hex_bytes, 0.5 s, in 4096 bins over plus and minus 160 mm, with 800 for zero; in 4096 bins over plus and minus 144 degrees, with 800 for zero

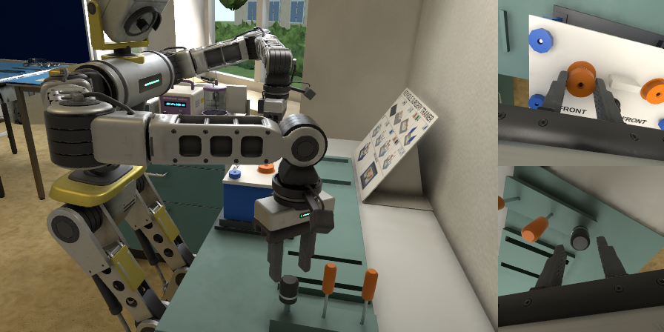R 73 364 466, 0 100 0, -88 0 -47, 44. L 75 316 930, 0 100 0, -20 0 -98, 37. Base. Camera 496, 1 39 92, 100 -2 0

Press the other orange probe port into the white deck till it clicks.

80080080080080080099E80180C8CE800800800C21800800800
